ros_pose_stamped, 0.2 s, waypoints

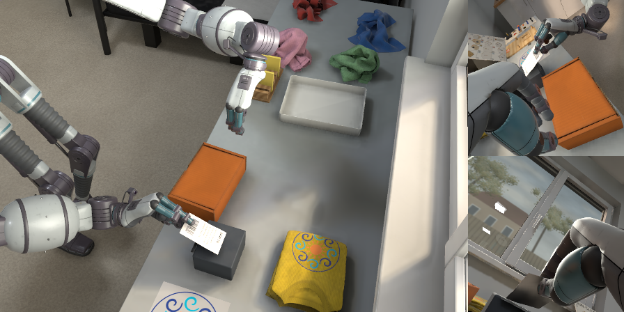R 752 -300 851, 95 -1 -31, 31 0 95, 0, tips 21 51 153, 25 66 155, 9 55 79. L 787 34 922, 0 0 -100, 1 100 0, 20, tips 21 -38 153, 30 -78 155, 6 -78 154. Base. Camera 1067 -850 1830, -21 63 -75, 95 32 0
right_pose: {position: {x: 0.7520, y: -0.2997, z: 0.8514}, orientation: {x: 0.575, y: 0.570, z: 0.411, w: 0.418}}
right_gripper: {position: 0.0000}
right_thumb: {thumb_x: 0.0212, thumb_y: 0.0511, thumb_z: 0.1529}
right_index: {index_x: 0.0247, index_y: 0.0663, index_z: 0.1553}
right_middle: {middle_x: 0.0086, middle_y: 0.0549, middle_z: 0.0790}
left_pose: {position: {x: 0.7874, y: 0.0335, z: 0.9220}, orientation: {x: 0.005, y: 1.000, z: -0.001, w: 0.002}}
left_gripper: {position: 0.0198}
left_thumb: {thumb_x: 0.0212, thumb_y: -0.0379, thumb_z: 0.1535}
left_index: {index_x: 0.0297, index_y: -0.0779, index_z: 0.1550}
left_middle: {middle_x: 0.0061, middle_y: -0.0781, middle_z: 0.1539}
base: {forward: 0.0000, left: 0.0000, turn_left: 0.000}

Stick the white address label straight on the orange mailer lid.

right_pose: {position: {x: 0.7476, y: -0.2990, z: 0.8794}, orientation: {x: 0.574, y: 0.570, z: 0.413, w: 0.418}}
right_thumb: {thumb_x: 0.0227, thumb_y: 0.0609, thumb_z: 0.1498}
right_index: {index_x: 0.0269, index_y: 0.0538, index_z: 0.1510}
right_middle: {middle_x: 0.0086, middle_y: 0.0549, middle_z: 0.0789}
left_pose: {position: {x: 0.7874, y: 0.0336, z: 0.9219}, orientation: {x: 0.005, y: 1.000, z: 0.000, w: 0.002}}
left_gripper: {position: 0.0196}
left_thumb: {thumb_x: 0.0211, thumb_y: -0.0386, thumb_z: 0.1530}
left_index: {index_x: 0.0297, index_y: -0.0784, index_z: 0.1545}
left_middle: {middle_x: 0.0061, middle_y: -0.0782, middle_z: 0.1539}
base: {forward: 0.0001, left: 0.0001, turn_left: 0.000}
